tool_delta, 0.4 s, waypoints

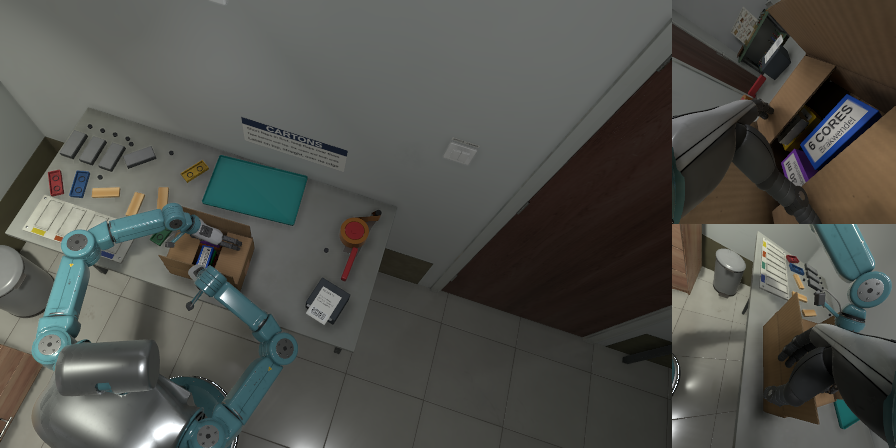R -296 1571 458, 11 98 -14, -61 18 77, 45, tips 15 17 125, 21 77 125, 4 77 125. L -291 1663 649, 5 99 16, -97 1 24, 96, tips 15 37 106, 21 -131 106, 4 -132 107. Base. Camera 1758, 7 91 40, 100 -8 0

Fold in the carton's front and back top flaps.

R494505499499500500501t500500500i500500500m500499500 L502504509497501500500t500499501i501505503m501507504 B500500500
